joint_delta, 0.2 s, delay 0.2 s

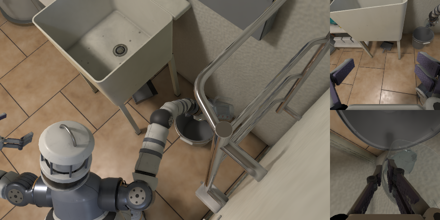R joints 138 9 -17 63 -38 -28 111, 552 -494 348, 5 -56 -83, 100 5 3, 11. L joints 170 76 135 133 124 101 34, 313 233 850, 69 -32 -65, -54 -82 -18, 120. Torso joints 121. Camera 14 -420 1773, 37 12 -92, 6 -99 -10

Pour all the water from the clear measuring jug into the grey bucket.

R472455467509475492624489 L500501500500500500499500
